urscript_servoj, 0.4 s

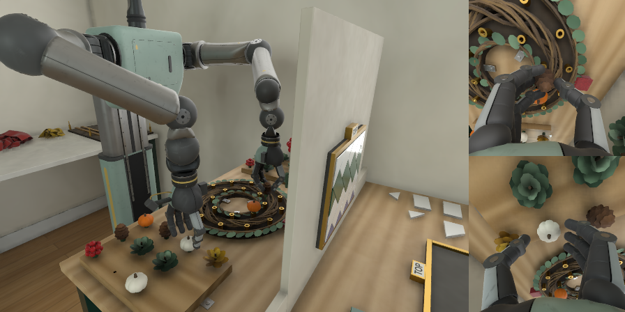R joints 96 47 -122 101 -62 -1 -18, 505 -295 53, 0 0 -100, -94 34 0, 57, tips 0 -37 145, 23 37 146, 0 37 147, -23 36 146. L joints 94 5 -118 73 -64 12 -20, 579 25 73, 0 -1 -100, 100 0 0, 29, tips 0 20 144, 23 -12 144, 0 -26 148, -23 -8 143. Torso joints 816. Base. Camera 893 -709 470, -49 80 -34, 85 52 0
servoj([1.6747, 0.8259, -2.1246, 1.7595, -1.0865, -0.0223, -0.3095]) # right
rq_move(140) # right
set_thumb([0.000, -0.037, 0.145]) # right
set_index([0.023, 0.037, 0.146]) # right
set_middle([0.000, 0.037, 0.147]) # right
set_ring([-0.023, 0.036, 0.146]) # right
servoj([1.6426, 0.0951, -2.0598, 1.2751, -1.1142, 0.2078, -0.3561]) # left
rq_move(196) # left
set_thumb([0.000, 0.020, 0.144]) # left
set_index([0.023, -0.012, 0.144]) # left
set_middle([0.000, -0.026, 0.148]) # left
set_ring([-0.023, -0.008, 0.143]) # left
set_torso([0.816])
set_base([0.000, 0.000, 0.0000])

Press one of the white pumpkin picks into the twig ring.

servoj([1.6387, 0.8162, -2.1292, 1.7371, -1.0566, -0.0423, -0.3214]) # right
set_thumb([0.000, -0.038, 0.145]) # right
set_index([0.023, 0.037, 0.147]) # right
set_middle([0.000, 0.037, 0.146]) # right
set_ring([-0.023, 0.037, 0.146]) # right
servoj([1.6026, 0.0834, -2.0748, 1.2461, -1.0873, 0.1852, -0.3657]) # left
rq_move(227) # left
set_thumb([0.000, 0.003, 0.138]) # left
set_index([0.023, -0.006, 0.142]) # left
set_middle([0.000, -0.001, 0.139]) # left
set_ring([-0.023, -0.010, 0.144]) # left
set_base([0.000, 0.000, -0.0002])
